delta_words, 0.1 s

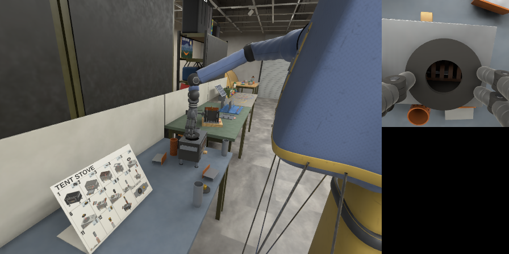R 27 479 1228, 0 100 -1, -28 -1 -96, 84, tips 0 -54 176, 15 53 178, -15 53 178. Base. Camera 721, 2 34 94, 100 -5 0

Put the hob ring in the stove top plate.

R right 2 down 2 tipleft 1 close 14t500530495i500476497m500476497 B500500500
